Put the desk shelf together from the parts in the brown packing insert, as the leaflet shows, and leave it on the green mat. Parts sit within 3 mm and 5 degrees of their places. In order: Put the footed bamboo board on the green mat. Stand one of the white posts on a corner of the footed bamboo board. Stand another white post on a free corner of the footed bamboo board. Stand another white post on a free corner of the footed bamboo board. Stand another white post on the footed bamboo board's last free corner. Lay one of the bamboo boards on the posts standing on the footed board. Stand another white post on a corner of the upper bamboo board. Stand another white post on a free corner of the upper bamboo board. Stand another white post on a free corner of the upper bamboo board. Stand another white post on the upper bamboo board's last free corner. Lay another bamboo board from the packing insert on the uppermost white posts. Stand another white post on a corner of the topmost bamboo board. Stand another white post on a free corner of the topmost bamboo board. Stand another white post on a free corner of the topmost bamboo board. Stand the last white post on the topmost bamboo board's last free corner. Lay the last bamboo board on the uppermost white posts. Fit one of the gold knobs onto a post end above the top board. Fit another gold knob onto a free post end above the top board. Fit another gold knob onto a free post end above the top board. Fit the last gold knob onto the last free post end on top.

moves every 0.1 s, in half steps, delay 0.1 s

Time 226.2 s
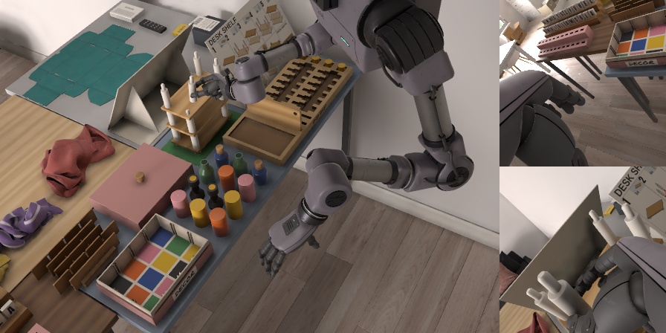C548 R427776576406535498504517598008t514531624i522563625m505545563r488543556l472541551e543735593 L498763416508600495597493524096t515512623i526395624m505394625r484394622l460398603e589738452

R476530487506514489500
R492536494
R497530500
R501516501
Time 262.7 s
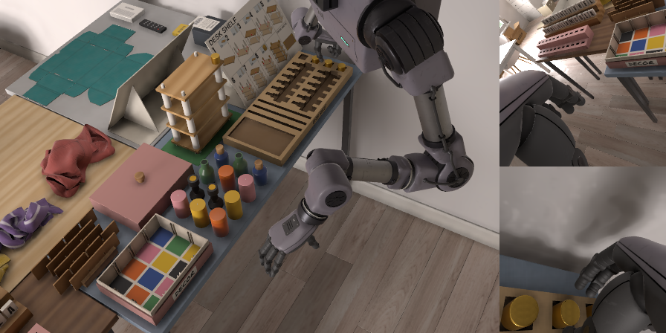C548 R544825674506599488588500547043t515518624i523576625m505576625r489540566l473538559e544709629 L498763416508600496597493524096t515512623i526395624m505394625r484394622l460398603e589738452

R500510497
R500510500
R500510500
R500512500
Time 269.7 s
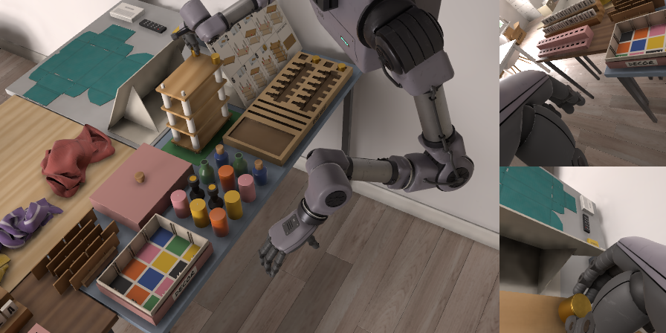C548 R427769624511599507453499588023t515529624i522567625m505566625r488542556l472539552e510712630 L498763416508600496597493524096t515512623i526395624m505394625r484394622l460398603e589738452

R500506500
R500504500
R500500500
hold
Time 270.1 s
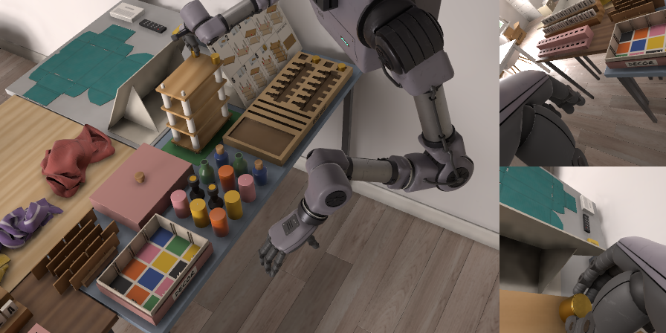C548 R426770624511599507453499588023t515529624i522566625m505566625r488542556l472539552e510714628 L498763416508600496597493524096t515512623i526395624m505394625r484394622l460398603e589738452

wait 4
Rt500508498i500496499m500496499r500501500
Rt500501500i500499500m500499500r500501500
Rt500499500i500501500m500501500r500499500
Rr500499500
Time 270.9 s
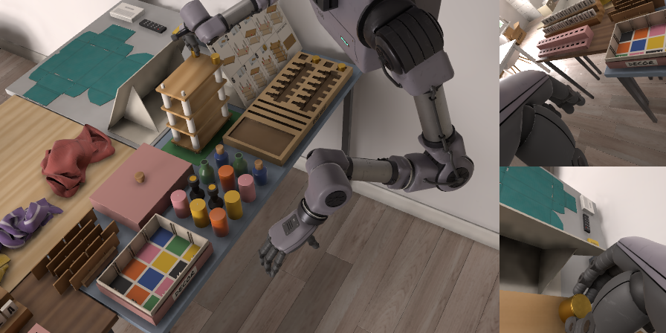C548 R426770624511599507453499588024t515528624i522567625m505566625r488543556l472539552e510714629 L498763416508600496597493524096t515512623i526395624m505394625r484394622l460398603e589738452

Rt501500500i500501500m500501500
Rt500499500i500501500m500501500
Rt500496500i500505500m500505500
Rt500491500i501508500m500508500r500499504l500499503
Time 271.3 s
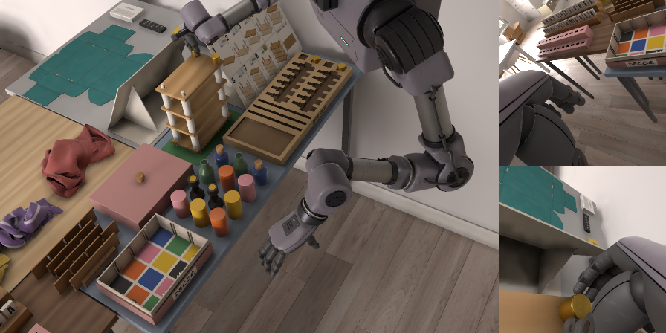C548 R427770624511599507453499588028t515526624i522569625m505568625r488542556l472539552e510714629 L498763416508600496597493524096t515512623i526395624m505394625r484394622l460398603e589738452

Rr500499506l500498505
Rr500500507l500498505
Rr500499506l500499504
Rl500500503
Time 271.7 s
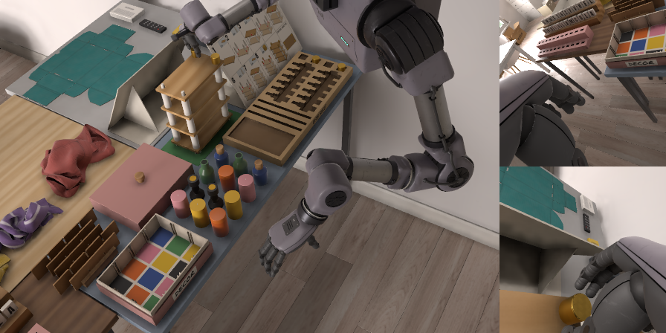C548 R427770624511599507453499588043t515518624i523576625m505576625r489541563l473537557e510714629 L498763416508600496597493524096t515512623i526395624m505394625r484394622l460398603e589738452

R500492500
R501476499r500500501
R507466507503504500500
R522468520503512500500
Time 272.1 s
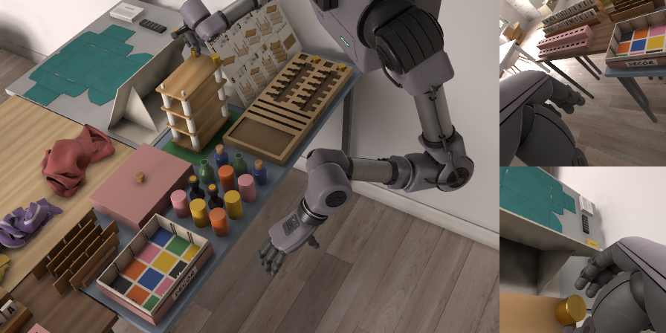C548 R427767624511599507453498588044t515517624i523576625m505576625r489540565l473538559e510711631 L498763416508600496597493524096t515512623i526395624m505394625r484394622l460398603e589738452

R543486534504522499500
R566520547507530499500
R585548555507536499500
R592560557504536499500
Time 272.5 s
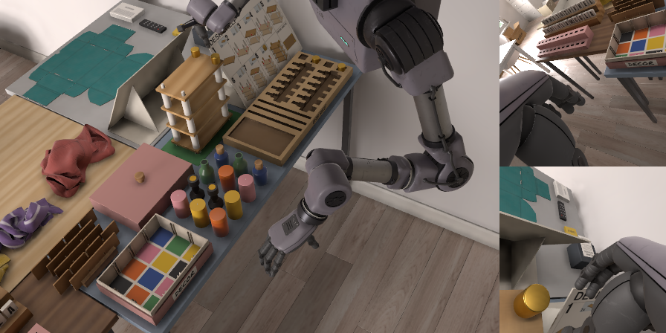C548 R438767633512599510470495595044t515517624i523576625m505576625r489540566l473538559e509695641 L498763416508600496597493523096t515512623i526395624m505394625r484394622l460398603e589738452

R593560558506536500500
R596562558504536502500
R596560555501536501500
R594556557501536501500
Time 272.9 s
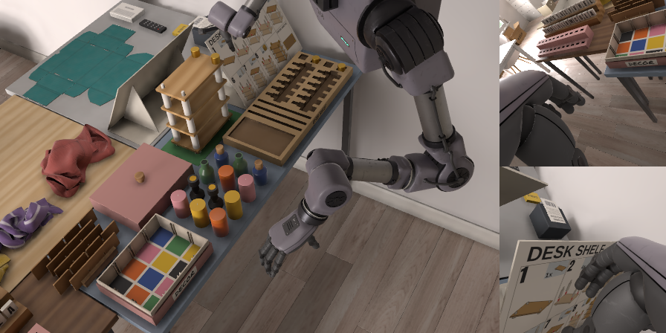C548 R459781645514599509497491600044t515517624i523576625m505576625r489540566l473538559e516692643 L498763416508600496597493524096t515512623i526395624m505394625r484394622l460398603e589738452

R597554557503536503500
R599554555501534504500
R599552555501534504500
R603550557501536504500
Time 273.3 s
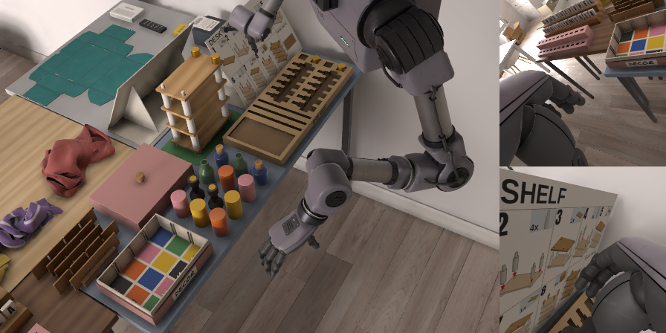C548 R481793657513599506524491597044t515517624i523576625m505576625r489540566l473538559e526691643 L498763416508600496597493524096t515512623i526395624m505394625r484394622l460398603e589738452

R600548554500534506500
R603548557500536506500
R604546556501536507500
R604544553501534510500
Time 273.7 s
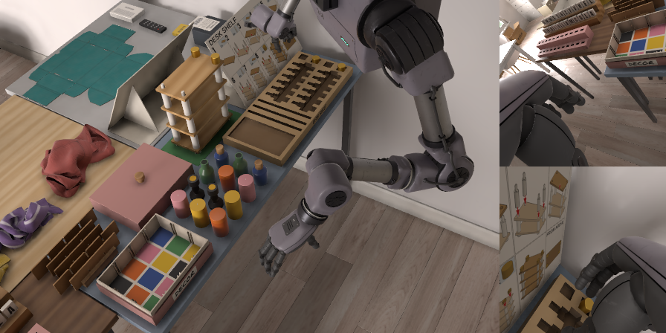C548 R504804669510599503550492586044t515517624i523576625m505576625r489540566l473538559e535693641 L498763416508600496597493524096t515512623i526395624m505394625r484394622l460398603e589738452

R605544550500534511500
R602546544500532511500
R584550534498524510500
R557554520498516507500
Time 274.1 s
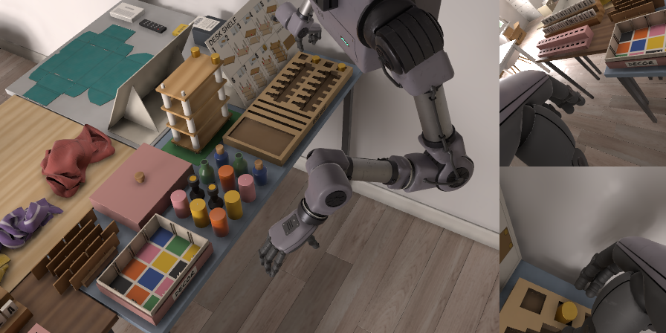C548 R524813678503600501568497573044t515517624i523576625m505576625r489540566l473538559e544697637 L498763416508600496597493524096t515512623i526395624m505394625r484394622l460398603e589738452

R529552508498508504500
R510544499
R501530499
R497512500
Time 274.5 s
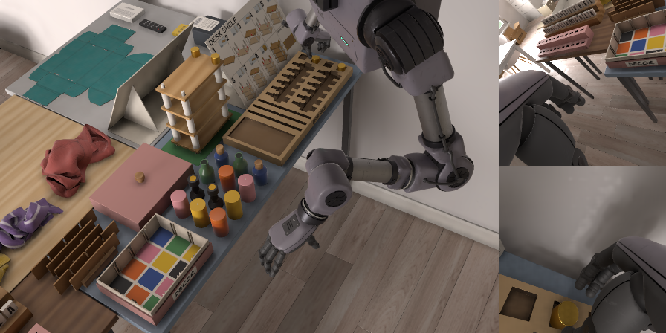C548 R532825681499600500574501567044t515517624i523576625m505576625r489540566l473538559e546708629 L498763416508600496597493524096t515512623i526395624m505394625r484394622l460398603e589738452

R499502501
R500500500
hold
R500502500
R500504500
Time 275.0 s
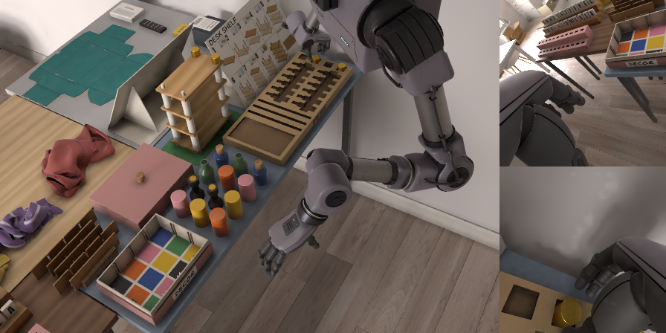C548 R532826681500600500574500568044t515517624i523576625m505576625r489540566l473538559e545710627 L498763416508600496597493524096t515512623i526395624m505394625r484394622l460398603e589738452

R500508500
R499510501
R497510500
R499510499
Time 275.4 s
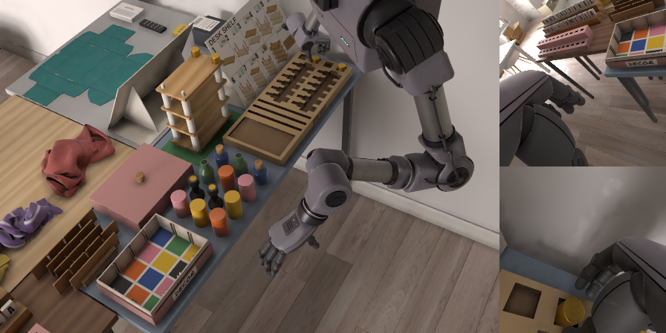C548 R532828681500600500574500568044t515517624i523576625m505576625r489540566l473538559e544712626 L498763416508600496597493524096t515512623i526395624m505394625r484394622l460398603e589738452

R501510499
R500510500
R501510501
R500510500
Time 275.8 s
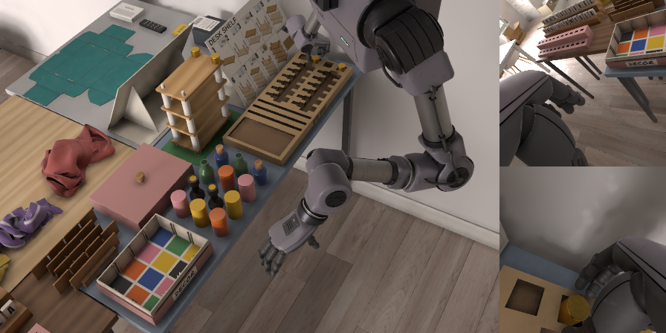C548 R532830681500600500574500568044t515517624i523576625m505576625r489540566l473538559e542715624 L498763416508600496597493524096t515512623i526395624m505394625r484394622l460398603e589738452

R500508500
hold
R500500500
hold
hold
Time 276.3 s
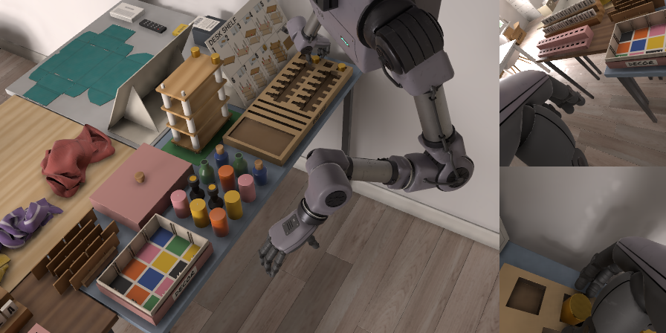C548 R532831681500600500574500568044t515517624i523576625m505576625r489540566l473538559e541717623 L498763416508600496597493524096t515512623i526395624m505394625r484394622l460398603e589738452

Rt500503500i500497500m500497500
Rt500506500i499494500m500494500
Rt500509500i499491500m500491500
Rt500510500i499490500
Rt500503500i500499500m500498500
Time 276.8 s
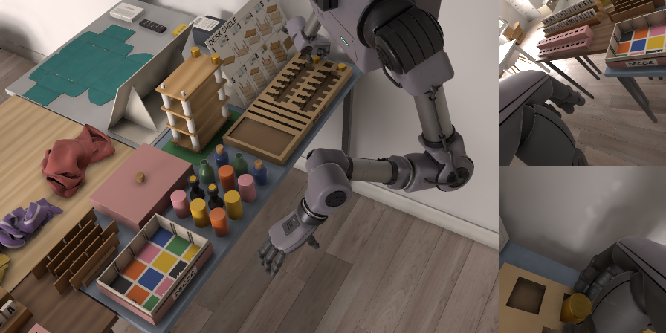C548 R532831681500600500574500568033t515523624i523570625m505570625r489540566l473538559e541717623 L498763416508600496597493524096t515512623i526395624m505394625r484394622l460398603e589738452

Rt500508498i500497499m500496499r500501498l500500498
Rt501514496i500494498m500494497r500500497
Rt501514496i499492498m500493497r500500497l500500497
Rt501508498i499493498m500494498r500500497
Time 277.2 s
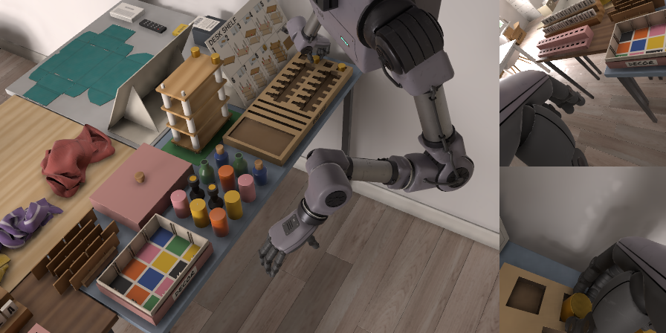C548 R532831681500600500574500568024t515528623i522567625m505567625r489540564l473538558e541717623 L498763416508600496597493524096t515512623i526395624m505394625r484394622l460398603e589738452

Rm500495499r500500497l500500498
Ri500494499r500500497l500500498
Rt501509498r500501497l500500498
R500492500
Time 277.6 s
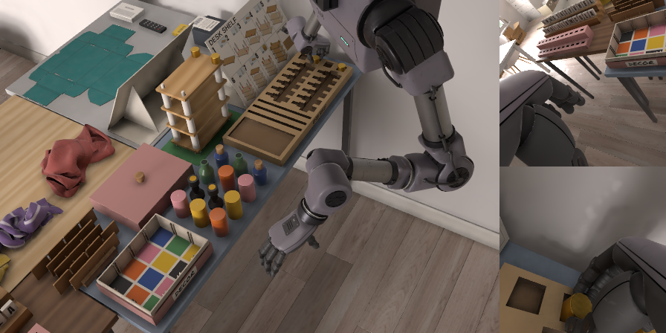C548 R532831681500600500574500568024t515528624i522566625m505566625r489540560l473538555e541717623 L498763416508600496597493524096t515512623i526395624m505394625r484394622l460398603e589738452

R500478500r500501498l500501498
R497462500
R487448495501496499500r500501498l500501498
R470446476500488497500t501511497m500495498l500501499
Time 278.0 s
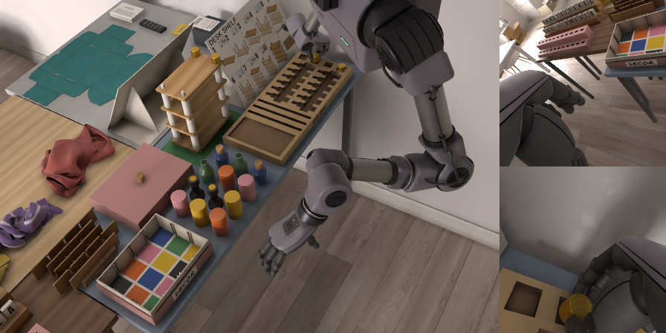C548 R532826680500600500574500568024t515528624i522566625m505566625r488541557l473538553e544711627 L498763416508600496597493524096t515512623i526395624m505394625r484394622l460398603e589738452

R446450449496476496500t501513497i499493498m500494498r500501499l500501499
R430458429495466494500t501515496i499492498m500493498l500501499
R420464418496462496500
R418470413496462496500i499491498m500492497
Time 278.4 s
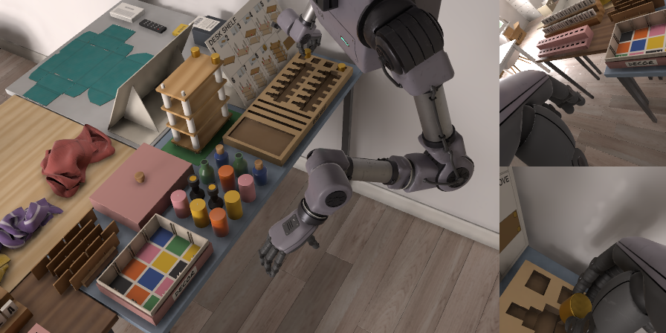C548 R523816673502600500564499577023t515528624i522566625m505566625r488542556l472539551e547699634 L498763416508600496597493524096t515512623i526395624m505394625r484394622l460398603e589738452

R418472410496462496500
R418470407497462497500
R419468408499462499500
R422468408497464500500
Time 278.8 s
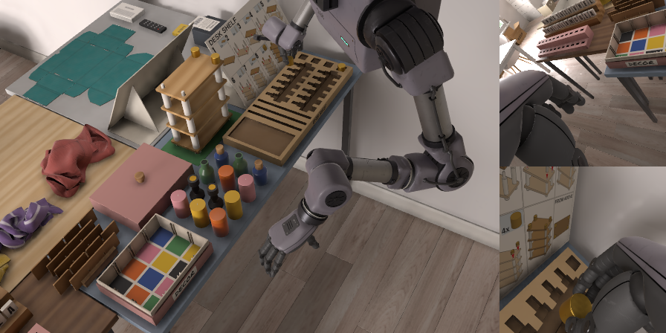C548 R503808651506600499536499593023t515528624i522566625m505565625r488543556l472540551e547701634 L498763416508600496597493524096t515512623i526395624m505394625r484394622l460398603e589738452

R421464407497464500500
R425460409499464501500
R425456409499466501500
R428456409499468501500
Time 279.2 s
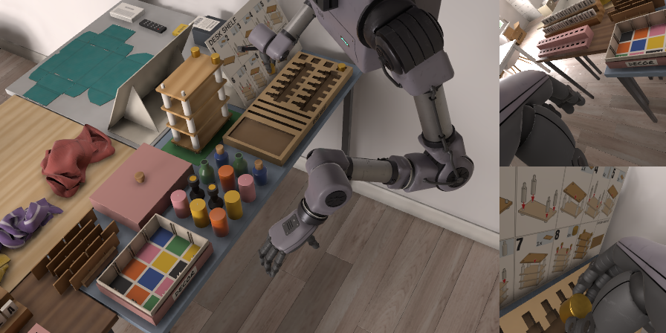C548 R486800632507600499510500600023t515528624i522566625m505565625r488543556l472540551e548709627 L498763416508600495597493524096t515512623i526395624m505394625r484394622l460398603e589738452

R428452409498468504500
R431448412497468506500
R432446413498468504500
R429444413498468504500
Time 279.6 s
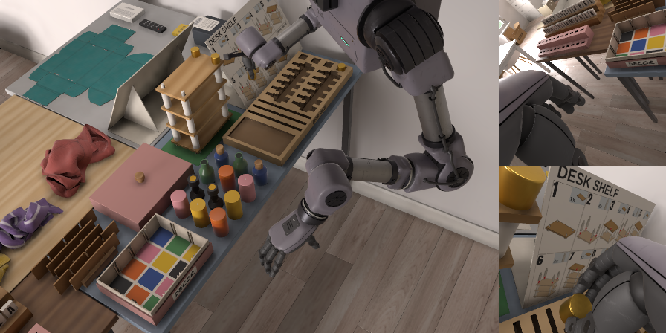C548 R471789612505600500486501599023t515528624i522566625m505565625r488543556l472540551e548721615 L498763416508600495597493524096t515512623i526395624m505394625r484394622l460398603e589738452

R429442416496470504500
R425440423498470504500
R417440432498470504500t502513497i499493498m500494498
R411440438500470503500t501511497i500494498m500495498
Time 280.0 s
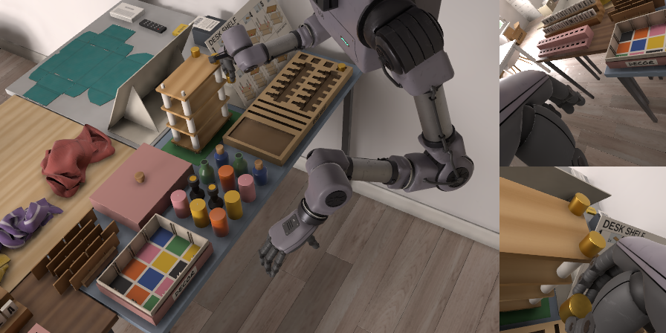C548 R455776595502600499463501593023t515528624i522566625m505565625r488543556l472540551e541734597 L498763416508600495597493524096t515512623i526395624m505394625r484394622l460398603e589738452

R406438443500470503500t501510498m500495499
R407444448500472503500
R404450448501472501500
R415470454500474500500
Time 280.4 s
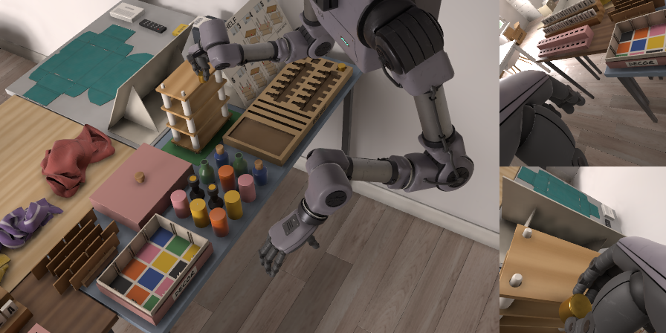C548 R434763582500600499443501582023t515527624i522566625m505565625r488543556l472540551e523741584 L498763416508600495597493524096t515512623i526395624m505394625r484394622l460398603e589738452

R440504466500482500500
R467530482500490500500t501513497m500495498
R487538493t502515496i499493498m500494497
R499528499t501513497i500494499m500495498
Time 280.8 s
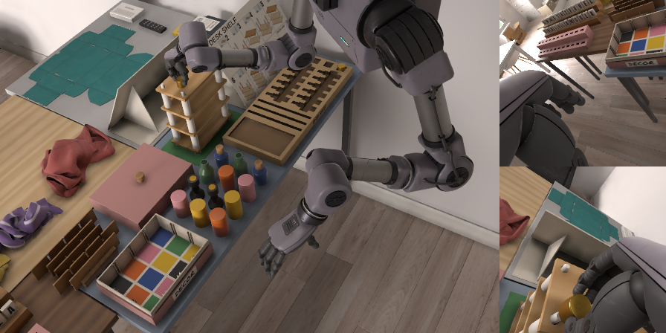C548 R420762575501600500432501574023t515527624i522566625m505565625r488543556l472540551e511742575 L498763416508600495597493524096t515512623i526395624m505394625r484394622l460398603e589738452

R501514499t501510498
R500504500
hold
Rt501511497
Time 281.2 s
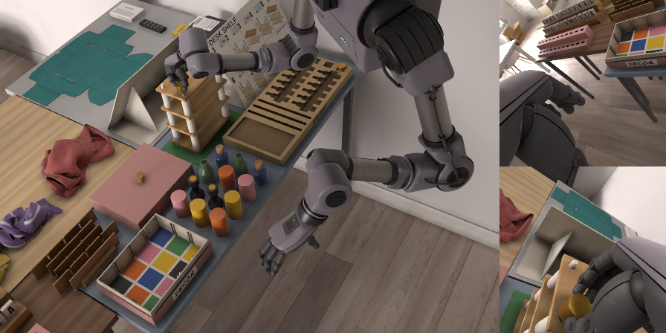C548 R420766574501600500432501573023t515527624i522566625m505565625r488543556l472540551e512742575 L498763416508600496597493524096t515512623i526395624m505394625r484394622l460398603e589738452

R501500501
R503500503499498501500
R503502503
R501508501497500500500
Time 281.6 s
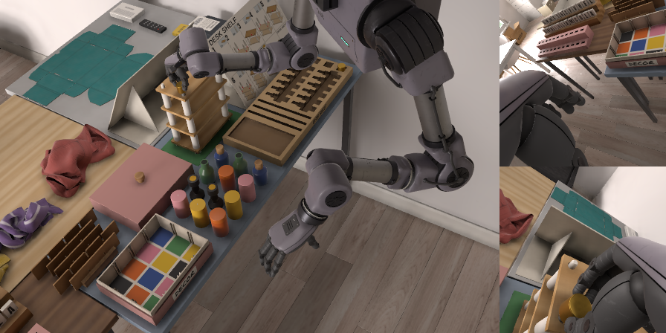C548 R420766575500600499432501573023t515527624i522566625m505565625r488543556l472540551e513742576 L498763416508600496597493524096t515512623i526395624m505394625r484394622l460398603e589738452

R500510500
R500510500
R500510500
R500510500
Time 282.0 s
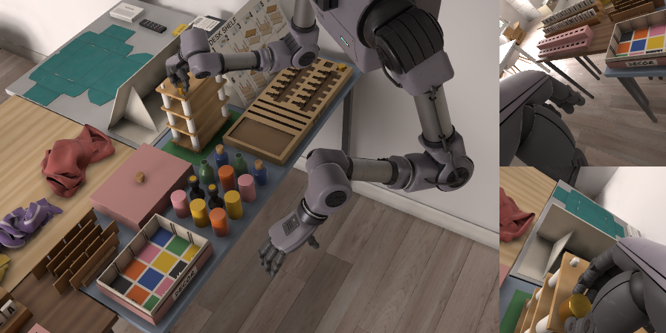C548 R420768575500600498432501573023t515527624i522566625m505565625r488543556l472540551e514742577 L498763416508600496597493524096t515512623i526395624m505394625r484394622l460398603e589738452

R500510500
R500510500
R500508500
R500504500
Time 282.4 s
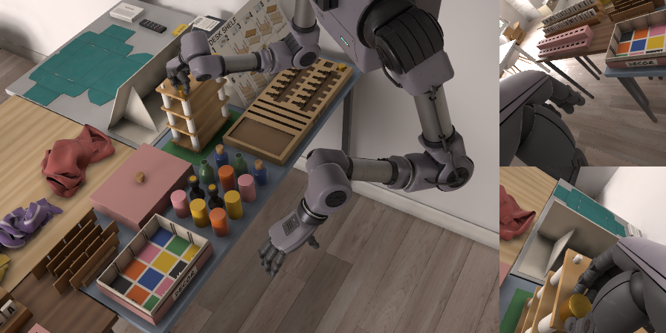C548 R420770575500600498432501573023t515527624i522566625m505565625r488543556l472540551e514742577 L498763416508600496597493524096t515512623i526395624m505394625r484394622l460398603e589738452

Rt501512497
Rt501514496i500493498
Rt501515496m500494498
Rt501509498i500496499m500497499
Rt500501500i500499500m500499500
Rt500499500i500501500m500501500
Rt500499500
Ri500501500m500501500
R500502500t500499500i500501500m500502500
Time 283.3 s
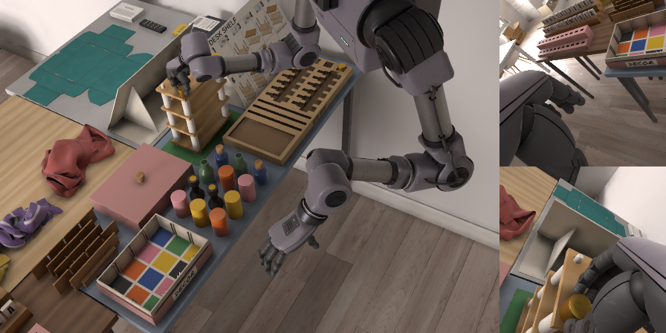C548 R420770575500600498432501573026t515525624i522567625m505566625r488543556l472540551e514742577 L498763416508600496597493524096t515512623i526395624m505394625r484394622l460398603e589738452

Rt500496500i500505500m500505500
Rt500491500i501508500m500508500r500498504l500499504
Rt500493500i501508500m500508500r500497506l501498505
Rr500498507l500498506
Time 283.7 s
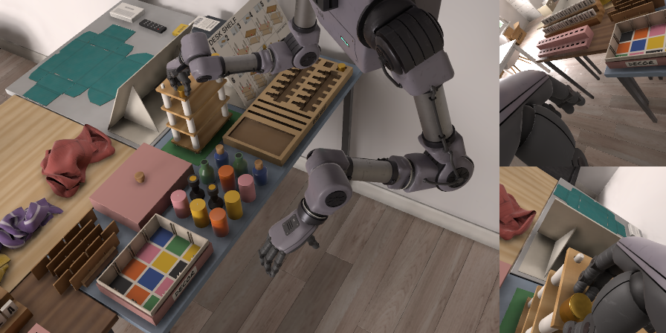C548 R420770575500600498432501573035t515521624i523572625m505571625r488542557l472539552e514742577 L498763416508600496597493524096t515512623i526395624m505394625r484394622l460398603e589738452

Rr500500506l500499505
hold
R500492500r500500502l500500502
R500476500
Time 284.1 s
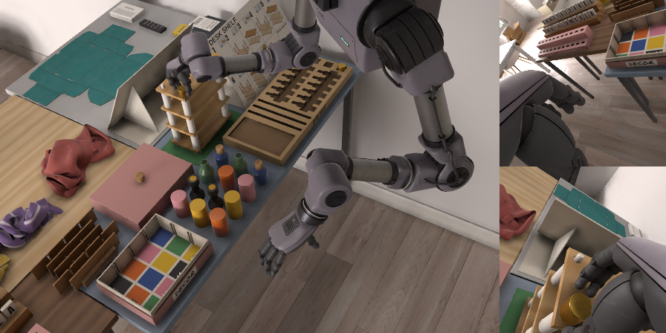C548 R420770575500600498432501573044t515517624i523577625m505576625r489540565l473538559e514742577 L498763416508600496597493524096t515512623i526395624m505394625r484394622l460398603e589738452

R508464506500504500500
R524460516500510500500
R551472531499520499500
R579498546496530496500
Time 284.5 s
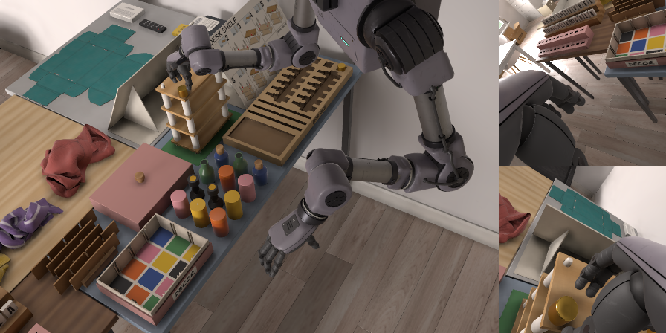C548 R423764576500600498434501575045t515517624i523577625m505576625r489540566l473538559e514742578 L498763416508600496597493524096t515512623i526395624m505394625r484394622l460398603e589738452

R599520558495538494500
R604532561497540494500
R603540563499542493500
R597546562499540493500
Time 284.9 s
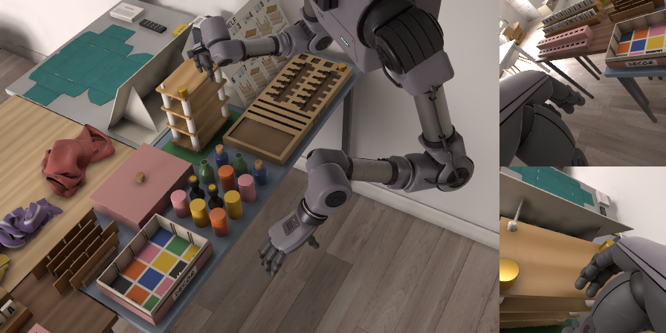C548 R443766588502600495457505590045t515517624i523577625m505576625r489540566l473538559e528738592 L498763416508600496597493523096t515512623i526395624m505394625r484394622l460398603e589738451

R593552567500540492500
R593558569500542492500
R587558569500542492500
R587560572500544489500
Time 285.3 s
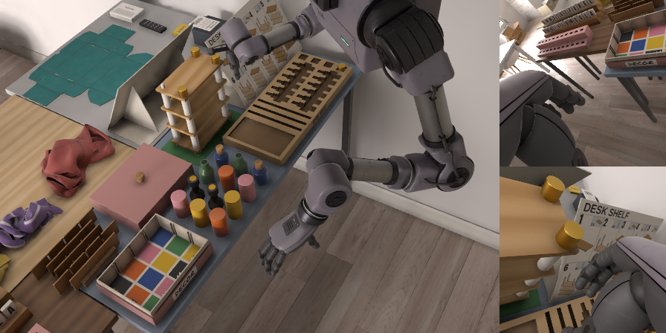C548 R464777601505600493486507599045t515517624i523577625m505576625r489540566l473538559e541727609 L498763416508600496597493524096t515512623i526395624m505394625r484394622l460398603e589738452

R584556572500544489500
R585556573500544489500
R587556575502546487500
R584552572502546487500
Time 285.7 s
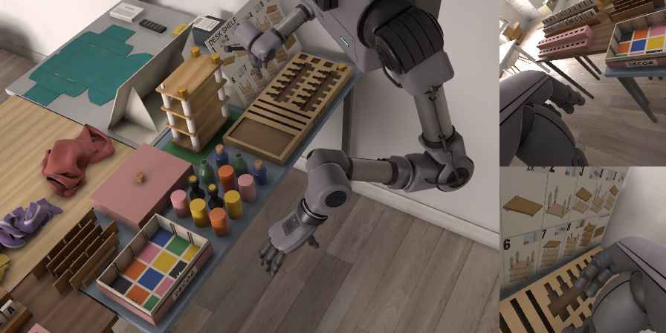C548 R484791617511599491520507598045t515517624i523577625m505576625r489540566l473538559e545712625 L498763416508600496597493523096t515512623i526395624m505394625r484394622l460398603e589738452

R588552573500548489500
R590548575500550489500
R590544575500552489500
R588540573502552490500
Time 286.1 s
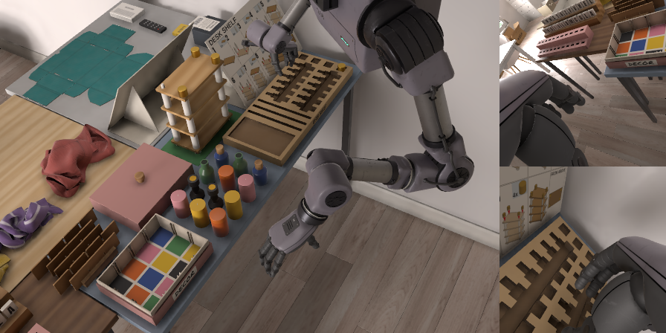C548 R504802633515598486555503584045t515517624i523577625m505576625r489540566l473538559e543701635 L498763416508600496597493524096t515512623i526395624m505394625r484394622l460398603e589738452

R592536575502554490500
R598532575502556493500
R600528574504558496500
R604524573509560497500
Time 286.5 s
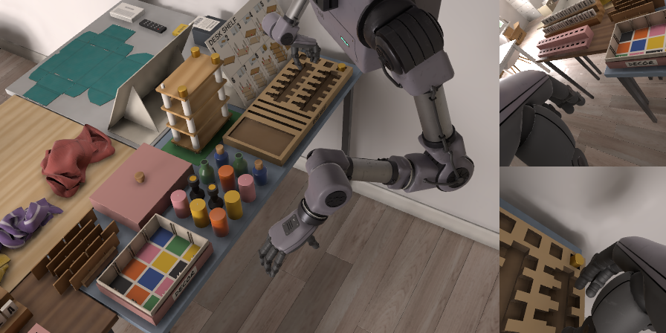C548 R524811649514597481584498554045t515517624i523577625m505576625r489540566l473538559e541696638 L498763416508600496597493524096t515512623i526395624m505394625r484394622l460398603e589738452

R604522567510560502500
R600518557510558505500
R585522541508548506500
R560534523508530506500
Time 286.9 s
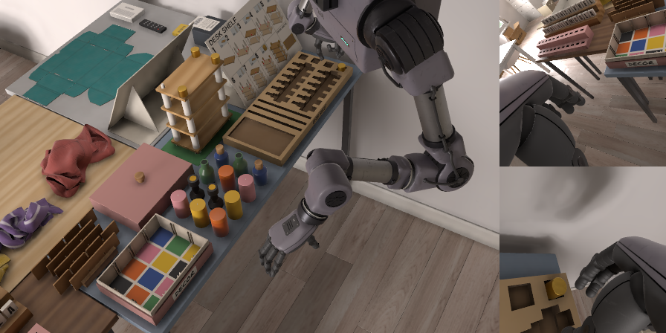C548 R547816663505598483599497511045t515517624i523577625m505576625r489540566l473538559e543696637 L498763416508600496597493524096t515512623i526395624m505394625r484394622l460398603e589738452

R537542507506516503500
R514542500
R501532499
hold
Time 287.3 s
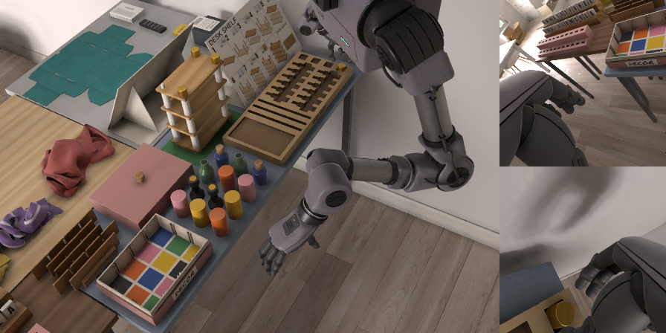C548 R556824666499599486600500495045t515517624i523577625m505576625r489540566l473538559e544707631 L498763416508600496597493524096t515512623i526395624m505394625r484394622l460398603e589738452

hold
R501500501500500500500
hold
hold
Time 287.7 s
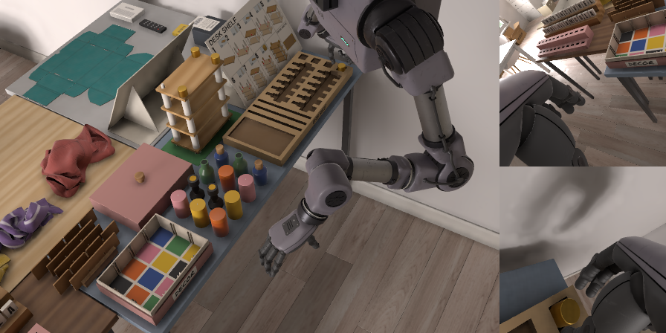C548 R556826666499599486600500496045t515517624i523577625m505576625r489540566l473538559e543709629 L498763416508600496597493524096t515512623i526395624m505394625r484394622l460398603e589738452

Rt500501500i500499500m500499500
R499502499
R499506499
R500510500
R500510500
